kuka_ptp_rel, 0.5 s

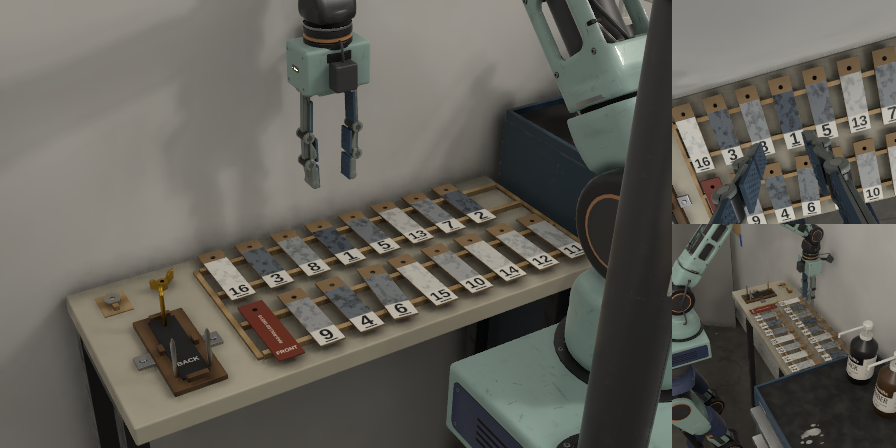R joints -3 34 3 91 -2 55 6, 561 43 142, -1 0 -100, 0 -100 0, 44. Torso joints 396. Base. Camera -452 579 738, 76 -41 -51, -48 -88 -1

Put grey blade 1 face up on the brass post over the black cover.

PTP_REL {A1 1.14, A2 7.81, A3 -0.43, A4 -1.37, A5 -0.16, A6 -6.46, A7 -1.39}
